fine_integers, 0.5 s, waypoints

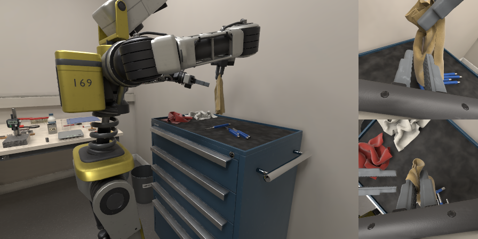R 563 14 656, 28 45 -85, 85 -53 -1, 8. L 520 53 616, 72 -64 -26, -67 -74 0, 18. Base. Camera -117 -626 614, 55 81 -20, 83 -56 0
56277,1392,65594,-24323,-13498,-6962,766,51986,5313,61642,20531,-7894,15748,1841,0,0,0

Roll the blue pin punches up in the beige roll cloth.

56284,1351,65612,-24308,-13514,-6956,625,53885,2595,62598,20539,-7892,15758,1041,1,4,4
